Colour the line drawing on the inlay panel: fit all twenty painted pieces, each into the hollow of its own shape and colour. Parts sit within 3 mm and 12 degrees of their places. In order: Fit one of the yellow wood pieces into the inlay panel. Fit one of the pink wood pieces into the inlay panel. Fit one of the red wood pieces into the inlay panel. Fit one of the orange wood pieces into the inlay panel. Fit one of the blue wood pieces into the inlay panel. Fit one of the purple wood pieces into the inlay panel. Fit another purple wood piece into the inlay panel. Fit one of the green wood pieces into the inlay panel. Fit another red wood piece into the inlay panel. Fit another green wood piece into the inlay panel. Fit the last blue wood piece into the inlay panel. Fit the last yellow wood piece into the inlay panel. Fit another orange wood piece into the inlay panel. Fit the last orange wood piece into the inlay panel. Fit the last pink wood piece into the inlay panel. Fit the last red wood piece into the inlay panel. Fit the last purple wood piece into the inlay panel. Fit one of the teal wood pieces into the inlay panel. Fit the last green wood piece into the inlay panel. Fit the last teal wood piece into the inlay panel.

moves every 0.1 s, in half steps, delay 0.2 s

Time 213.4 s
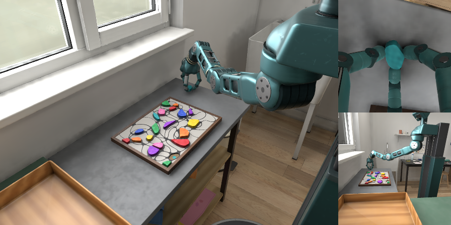C535 R528661540500600500558500418028t500477652i519511653m481511652e553610461

R500476500e500474500
R502468499e500468500
R500460500e500460500
R500452500e498454501
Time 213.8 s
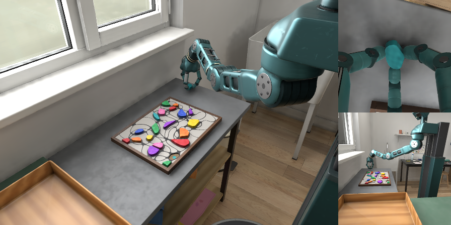C535 R528658540500600500558500418028t500478652i519511653m481511653e553606461

R499446498e498452501
R500444500e498452501
R500450500e498454501
R500454500e498454501
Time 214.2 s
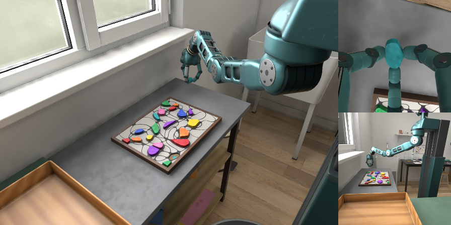C535 R528648540500600500558500418027t500478652i519511653m482510652e553597461

R500456500e500454500
R500456500e500454500
R500454500e500454500
R500454500e500454500
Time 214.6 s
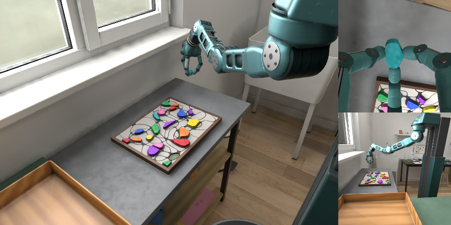C535 R528638540500600500558500418026t500478652i518511653m482510652e553587462

R500454500e500454500
R500454500e500454500
R500454500i495496497m501499499e500454500
R500456500i495496497e500454500
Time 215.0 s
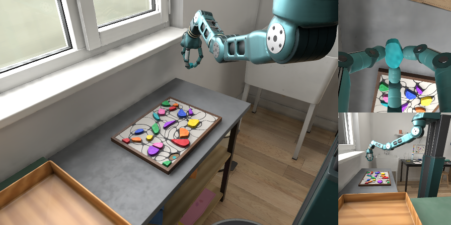C535 R528628540500600500558500418026t500478652i518511653m482510652e553578462

R499456498i496496497e500454500
R499454498i496496498e500454500
R500450500i496496498e500454500
R502454499i496496498e500456500
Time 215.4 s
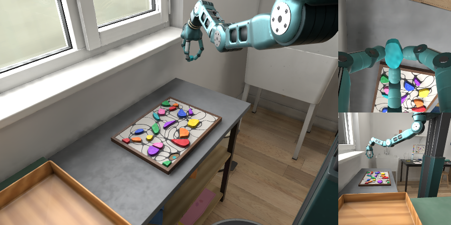C535 R528618540500600500558500418027t500477653i518511652m482510652e553568462

R502454499i496496498e500454500
R500456500i496496498e500454500
R500454500i496496498e498454501
R500456500i496496498e498454501
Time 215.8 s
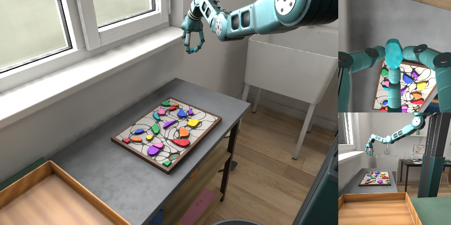C535 R528608540500600500558500418027t500477652i518511652m482510652e553558461

R500454500i496496498e498454501
R500456500i496496498e498454501
R500454500i496496498e500454500
R499456498i496495498e500454500
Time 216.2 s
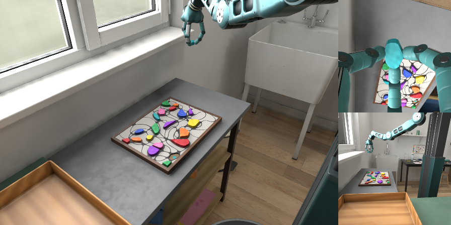C535 R528599540500600500558500418027t500477652i518511652m482510652e553549462

R499460498i496495498e500456500
R500468500i496495498e500458500
R500478500i496495498e500470500
R500486500i496495498e500484500
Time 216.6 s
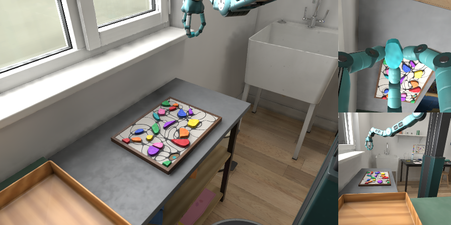C535 R528590540500600500558500418027t500477653i518511652m482510652e553539461

Ri496495498
R500496500i496495498
Ri496495499
Ri496495499
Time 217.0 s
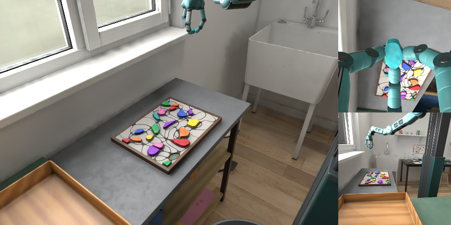C535 R528587540500600500558500418027t500477653i518511652m482510652e553535461

Ri496495498
R499500496i496495498
R497506480500492500500i496495498m501499500
R492514458500482500500i496495498
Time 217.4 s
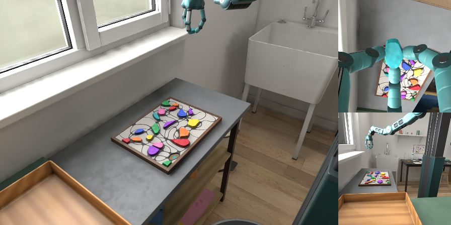C535 R528586540500600500558500418027t500477653i518511653m482510652e553535461

R487522429500468500500i496495498
R484530408499458498500i496495497
R482536397499452498500i496495497
R482536394498450501500i496495497
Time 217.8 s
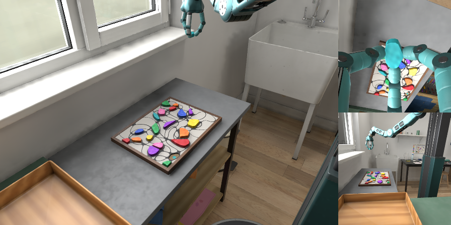C535 R527589532500600501568501426027t500477653i518511653m482510652e554545455

R482538394498450501500t500504498i497496498
R482540394497450500500i497496498
R481542395497448500500i497496498
R482544397497448500500i496495498
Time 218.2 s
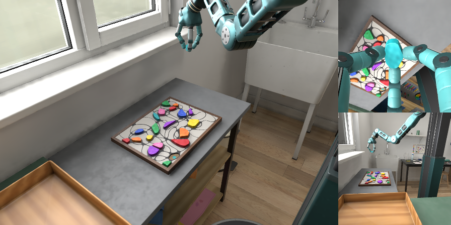C535 R523597510500600501589501454027t500477652i518511652m482510652e556562441

R482546397497446500500i496495499
R483546398497446500500i496495499
R482546400497444500500i496495498
R482548400498444501500i496495498
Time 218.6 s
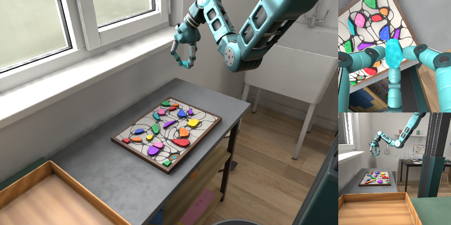C535 R520606487500600501600500491027t500478652i518511652m482510652e557572427

R482552400498444501500i496495498
R483554401497444500500i496495498
R484556403497442500500i496495498
R484558406500442500500i496495498
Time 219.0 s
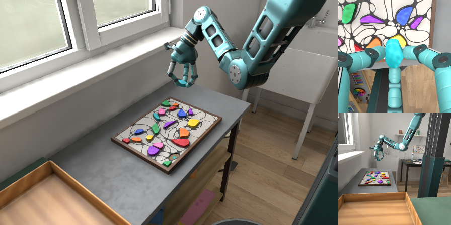C535 R516616466500600501595500531027t500478652i518511653m482510652e559578414

R482560407500440500500i496495498
R484562408498440501500i496495498
R485566410498440501500i496495498
R486570414497442500500i496495498
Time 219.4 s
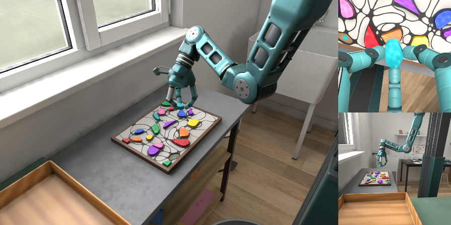C535 R513628446500600501573499568027t500478652i518511653m482510652e560582403

R487574419499442498500i496495498
R487574426500446500500i496495498
R490568439498456501500i496495498
R494556454498464501500i496496498
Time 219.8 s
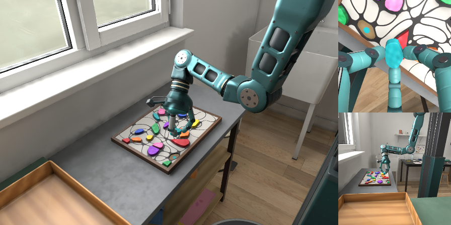C535 R510643427501600500537500593027t500478652i518511653m482510652e561583396

R494540469498476501500i496496498
R498526481498486501500i496496498
R498512491500494500500i496496498
R500504497500498500500i496496497
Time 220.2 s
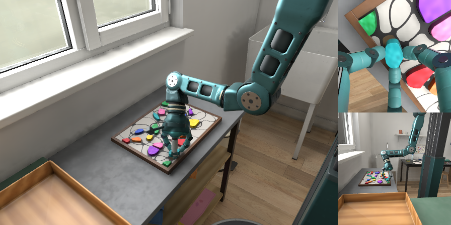C535 R508656417500600500511500599027t500478652i518511653m482510652e560583394

Ri496495497
Ri496495498
R502504499500498500500i495495498
R501504502500482500500i495495498
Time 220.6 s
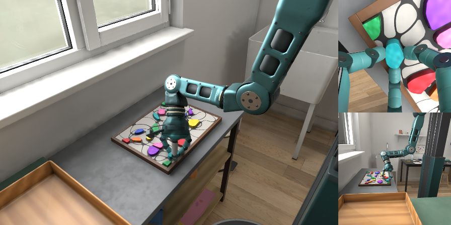C535 R508656416500600500507500600026t500478651i519511652m482510652e560583394

R502502503500468500500t500502500i495495498
R502504503502474499500i495495498
R502504503i495495498
Ri496495497
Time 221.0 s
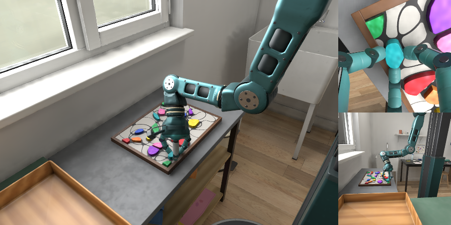C535 R508656416499600500495500600027t500478652i519511653m482510652e558583395

R504504502i496495497
Ri496496497
Ri496496498
Ri496496498
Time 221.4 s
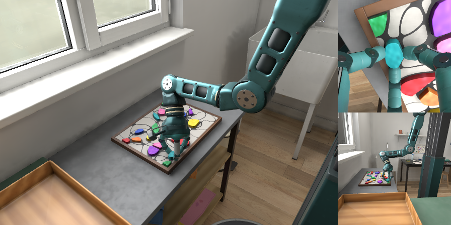C535 R508656416499600500490500600027t500478652i518511652m482510652e557582396

Ri496496498
Ri496496498
Ri496496498
Ri496496498
R504502502i496496498
R504500502i496496498
Ri496496498
R504502505500498500500i496496498
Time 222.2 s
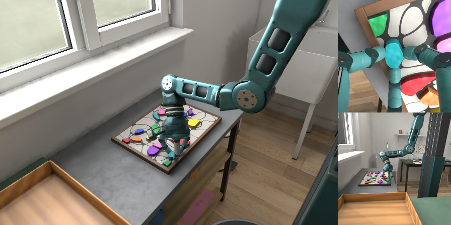C535 R508656416500600500490500600027t500478652i518511652m482510652e558582396

R504504505i496496499
R502506503i496496499
Ri496495499
Ri496495498m501499499
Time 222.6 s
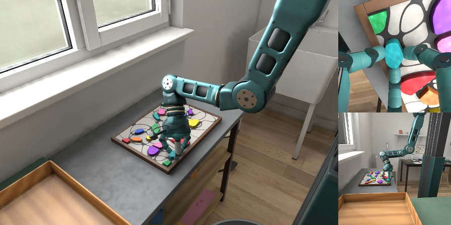C535 R508656417499600499489501599027t500477652i519511652m482510652e558582396

Ri496495497
Ri496495497
Ri496496498
Ri496496498
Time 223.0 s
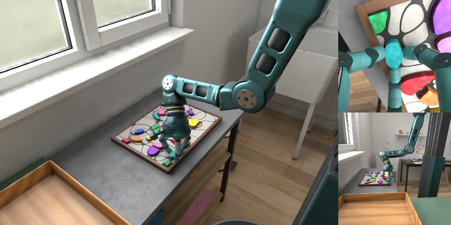C535 R508656417499600499489501599027t500478652i518511653m482510652e557582396

Ri496496498
R501502502i496495498
R501500502i496495498
R500502500502502499500i496495498
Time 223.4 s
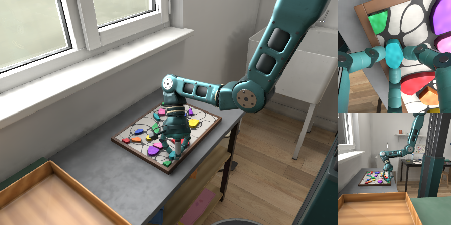C535 R508656417499600499489501599027t500478652i518511652m482510652e557582396

Ri496495498
R498504501i496496498
Ri496496498
R498506501i496496498
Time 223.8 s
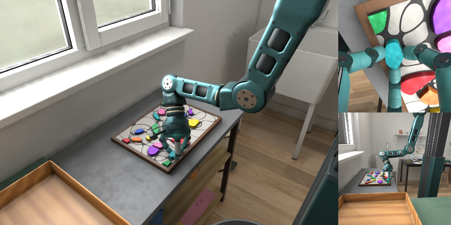C535 R508656417500600499490501599027t500478652i518511652m482510652e558582396

Ri496496498
Ri496496498
Ri496495498
Ri496495498
